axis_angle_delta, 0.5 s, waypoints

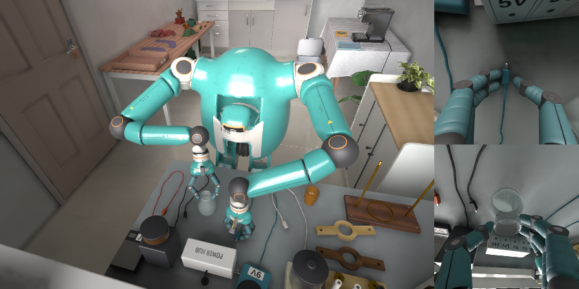R 352 -80 94, 37 13 -92, -36 93 -1, 40, tips 0 -28 145, 12 29 147, -12 28 146. L 430 64 17, 5 0 -100, -14 -99 -1, 20, tips 0 19 145, 12 -17 146, -12 -19 146. Base. Camera 881 147 828, -73 -23 -65, -26 96 -5

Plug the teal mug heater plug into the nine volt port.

right position: 0.1 0.0 0.1; gripper: 2.4; thumb: 0.0 1.1 -0.3; index: 0.0 -0.9 -0.2; middle: 0.0 -0.8 -0.2
left position: 0.0 0.1 -0.5; rotation: 0.91 -0.16 0.37 0.1; gripper: 1.2; thumb: 0.0 -0.5 0.0; index: 0.0 0.7 0.0
base: 0.0 0.0 0.0
